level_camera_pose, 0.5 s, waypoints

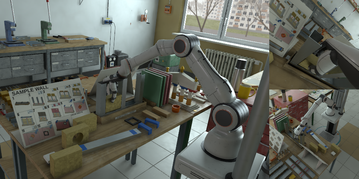R -114 622 1389, 0 100 1, -71 -1 70, 41, tips 21 34 176, 33 96 178, 9 96 178, -14 61 79, -31 59 72. Base. Camera 759, 3 36 93, 100 -9 0
R472655597500600501429499570041t500500500i500500500m500500500r500500500l500500500 B500500500

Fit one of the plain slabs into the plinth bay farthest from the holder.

R472662597501600501429500570026t501514497i499492498m500493498l501500501
